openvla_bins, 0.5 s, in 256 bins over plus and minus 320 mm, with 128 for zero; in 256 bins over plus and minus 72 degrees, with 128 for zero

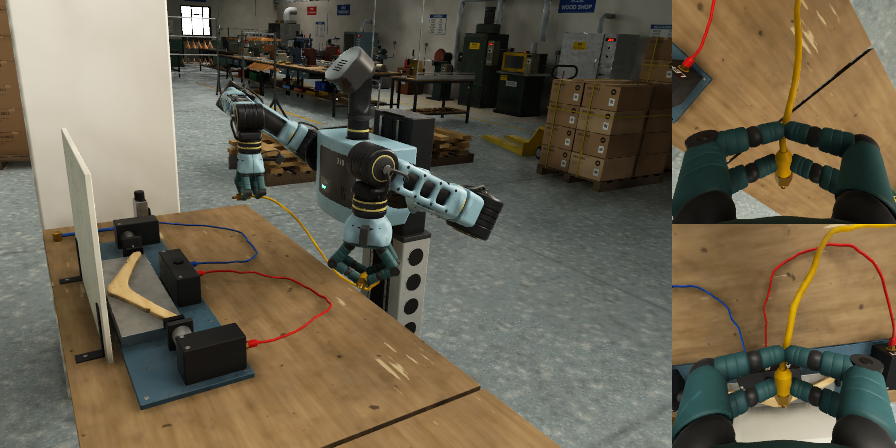R -224 -57 1393, -4 94 34, 38 33 -87, 0, tips 19 -6 108, 19 7 107, -19 11 108, -19 -13 108. L 51 108 962, -4 94 33, 98 11 -18, 0, tips 19 6 107, 19 -7 107, -19 -12 107, -19 12 107. Base. Camera 1466, 4 -94 -34

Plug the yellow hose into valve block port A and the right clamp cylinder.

115 131 147 128 126 127 1 128 128 128 128 128 128 128 128 128 128 128 128 114 130 148 128 137 130 0 128 128 128 128 128 128 128 128 128 128 128 128 128 128 128
